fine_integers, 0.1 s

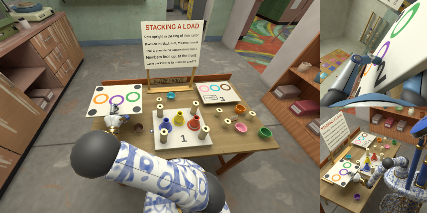R 510 342 236, 98 -1 21, 21 1 -98, 76, tips 0 13 128, 50 37 145, -52 37 144. Base. Head -6 49. Camera 19 144 738, 66 -7 -75, -10 -99 0
51016,34160,23590,-10412,10611,-12979,7641,0,1304,12819,4972,3663,14543,-5186,3718,14429,0,0,0,-1001,8493

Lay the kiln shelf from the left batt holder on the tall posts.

51022,34123,23839,-10288,10494,-13037,7695,0,2893,10058,4938,1592,14990,-5221,1854,14345,-106,-328,0,-995,8493
